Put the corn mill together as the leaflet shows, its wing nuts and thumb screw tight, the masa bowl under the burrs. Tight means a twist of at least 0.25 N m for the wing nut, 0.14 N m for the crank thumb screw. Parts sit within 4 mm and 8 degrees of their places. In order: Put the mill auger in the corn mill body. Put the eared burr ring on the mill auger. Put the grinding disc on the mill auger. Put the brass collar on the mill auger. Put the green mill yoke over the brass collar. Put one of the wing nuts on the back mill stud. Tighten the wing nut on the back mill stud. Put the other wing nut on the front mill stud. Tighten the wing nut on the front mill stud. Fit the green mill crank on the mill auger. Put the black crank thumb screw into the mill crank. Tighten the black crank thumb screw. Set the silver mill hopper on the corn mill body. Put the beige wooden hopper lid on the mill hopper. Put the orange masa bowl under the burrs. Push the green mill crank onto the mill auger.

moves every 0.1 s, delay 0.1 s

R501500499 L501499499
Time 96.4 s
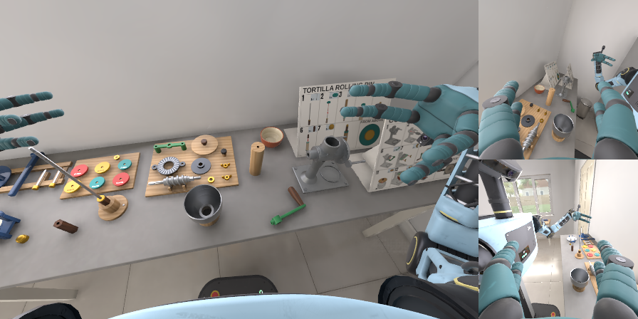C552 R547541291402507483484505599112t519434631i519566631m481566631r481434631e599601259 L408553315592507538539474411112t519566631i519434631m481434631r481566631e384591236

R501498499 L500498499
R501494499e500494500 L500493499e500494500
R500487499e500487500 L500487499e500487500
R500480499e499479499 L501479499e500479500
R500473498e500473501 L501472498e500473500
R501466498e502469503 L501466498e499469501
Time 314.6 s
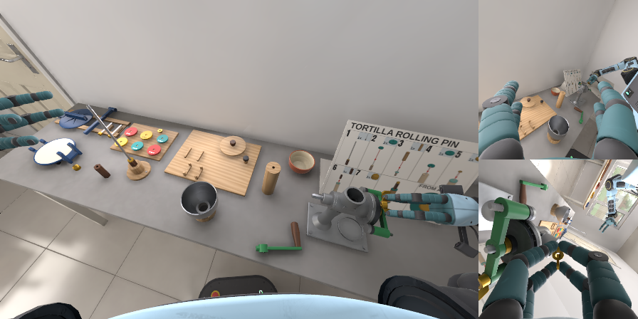C552 R594603288409531527461413470000t519493630i519508630m481507631r481492631e623532225 L408553315592507538539474411112t519566631i519434631m481434631r481566631e384591237

R535550470491503525500
R524545477493502520500
R514534484495501514500
hold
R502510495
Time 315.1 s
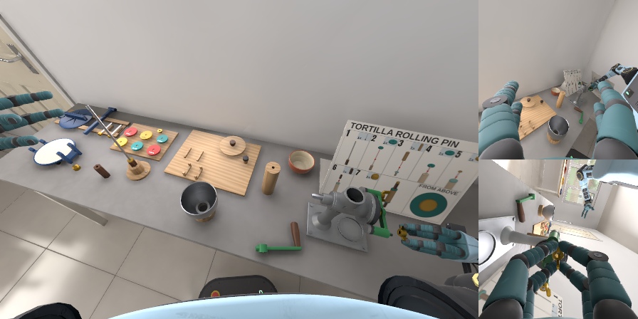C552 R608621277405502530492402481000t519493630i519508630m481507631r481492631e626554240 L408552315592507538539474411112t519566631i519434631m481434631r481566631e383591236

Rt500511494i500480489
R500501498
hold
hold
R497499499
R495499499
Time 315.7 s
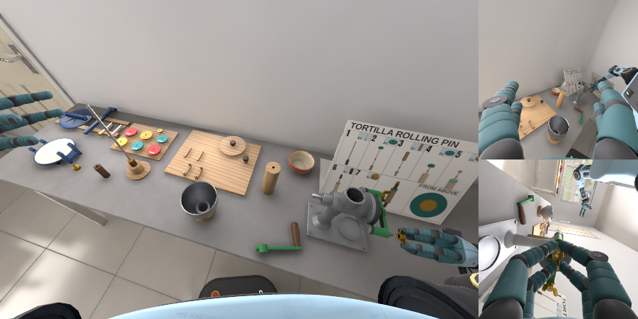C552 R609623276405500530495402482000t519493629i519507630m481507631r481492631e625558242 L408552315592507538539474411112t519566631i519434631m481434631r481566631e384591236

R493499499501499500500
R492499499
R492499499
R492499499
R493500500
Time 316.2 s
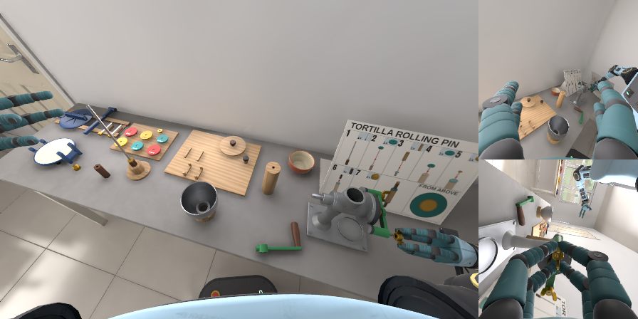C552 R606623276404500529495402482000t519493629i519507630m481507631r481492631e626557241 L408552315592507538539474411112t519566631i519434631m481434631r481566631e384591236

R493500500
R493500501
R493499501
R500499499
hold
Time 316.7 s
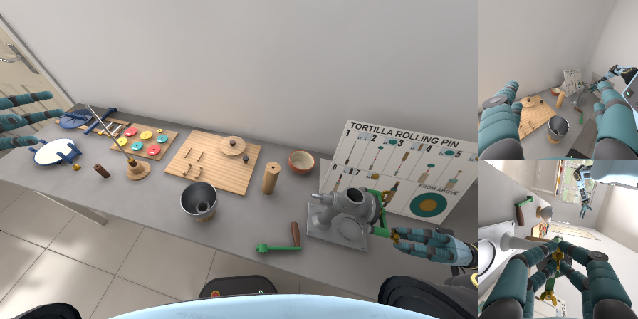C552 R604623276404500529495402482000t519493629i519507630m481507631r481492631e625556241 L408552315592507538539474411112t519566631i519434631m481434631r481566631e383591237

hold
hold
hold
hold
hold
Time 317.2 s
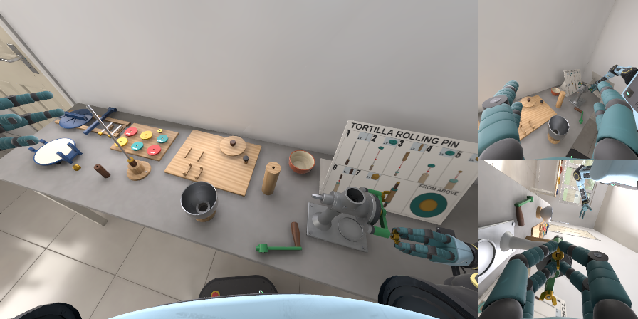C552 R604623276404500529495402482000t519493629i519507630m481507631r481492631e626556241 L408552315592507538539474411112t519566631i519434631m481434631r481566631e384591236

R500500499t499511495m500478487
R501500498
hold
R500500499
R498500500
R496500500
R495500500
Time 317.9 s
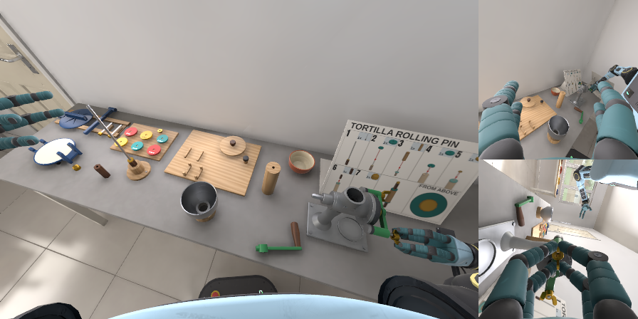C552 R605623276404500529495402482000t518492629i519507630m481507631r481492631e626556241 L408552315592507538539474411112t519566631i519434631m481434631r481566631e384591236

R494499501
R492499501
R499499499
R499499499
hold
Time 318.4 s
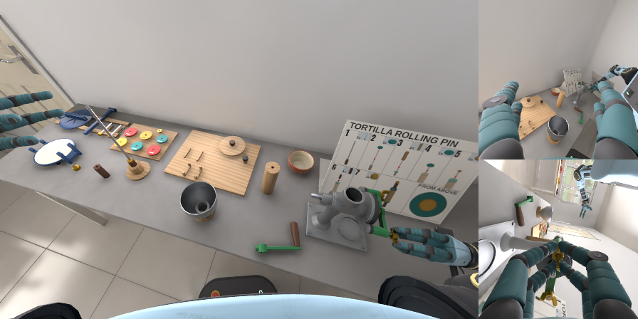C552 R603623276404500529495402481000t518492629i519507630m481507630r481492631e625556241 L408552315592507538539474411112t519566631i519434631m481434631r481566631e383591237

hold
hold
hold
hold
hold
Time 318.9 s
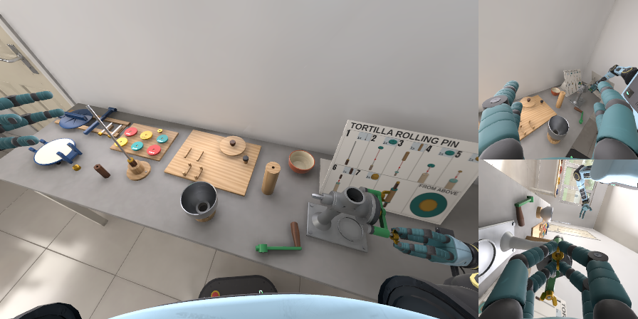C552 R604623276404500529495402482000t518492629i519507630m481507630r481492631e625556241 L408552315592507538539474411112t519566631i519434631m481434631r481566631e383591236

R497500500
hold
R499499499
hold
R499499500
R500500499
